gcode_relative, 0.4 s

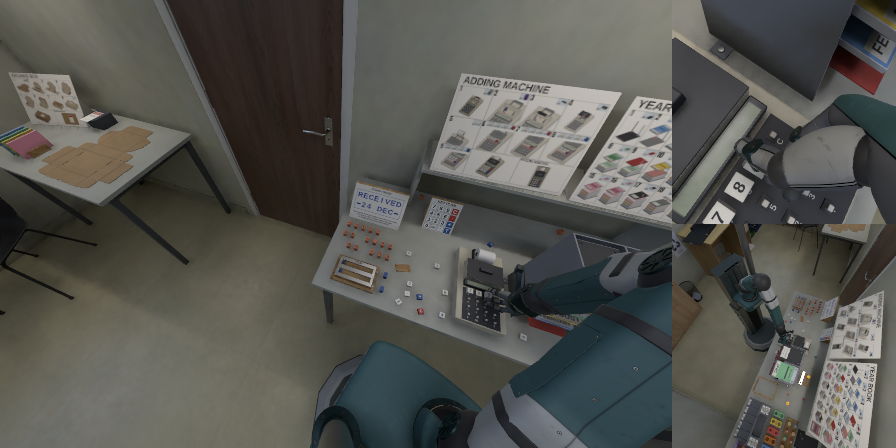R 513 -44 66, 7 56 -83, 29 -81 -52, 0, tips 55 48 116, 21 47 121, 6 38 105. Base. Camera -2 218 851, 46 37 -81, 62 -79 0

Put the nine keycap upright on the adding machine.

G91 G1 X0.9 Y-0.5 Z-6.1 A-0.1 B-0.2 C0.1 S0.0
